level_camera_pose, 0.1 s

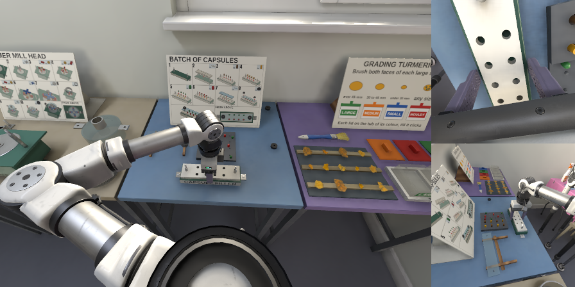R -18 556 348, 0 100 0, 5 0 100, 69. Base. Camera 593, 0 76 65, 100 0 0
R495639337500600500505500600069 B500500500

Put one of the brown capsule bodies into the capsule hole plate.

R495638337500600500506500600069
